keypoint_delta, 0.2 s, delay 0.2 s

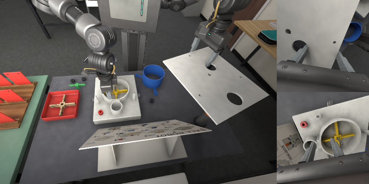R -118 525 367, 0 100 1, -15 -1 99, 45. L 274 331 427, 0 100 0, -45 0 89, 82. Base. Camera 667, 4 81 58, 100 -5 0

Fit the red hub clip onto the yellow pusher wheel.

R455532436499499498499500498 L500499502504500488496498505 B500500500
